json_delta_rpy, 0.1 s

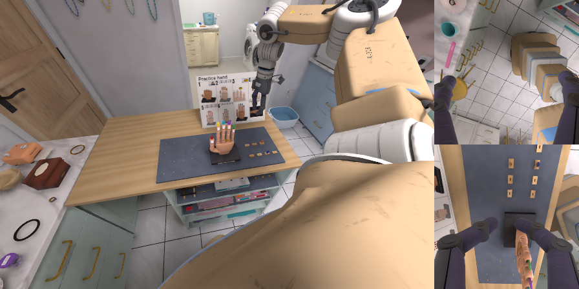R 381 -541 241, 0 0 -100, -86 50 0, 20, tips 0 -19 146, 0 18 146. L 305 298 416, 0 0 -100, 0 -100 0, 126, tips 0 75 146, 0 -74 147. Base. Head -40 48. Camera 76 -53 617, 51 -43 -74, -65 -76 0

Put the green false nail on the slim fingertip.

{"done": true}
